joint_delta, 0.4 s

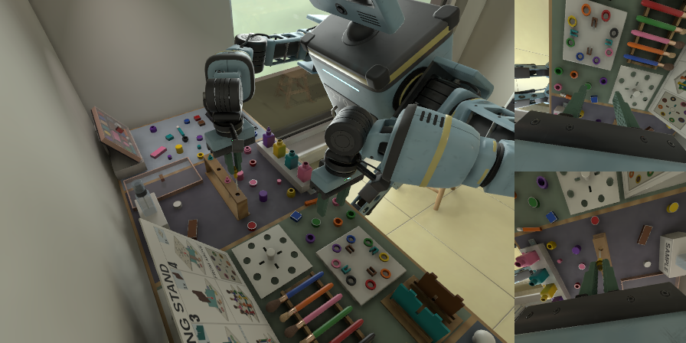R joints 131 -10 -91 51 99 -94 -34, 565 90 184, -1 0 -100, 100 9 -1, 11. L joints 151 66 -112 126 -77 88 -27, 410 303 172, 0 0 -100, 100 10 0, 48. Torso joints 345. Base. Camera 728 602 666, -30 -67 -68, -90 43 -3

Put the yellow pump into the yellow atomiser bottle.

R543628514762542498637497 L499501499501499499500500
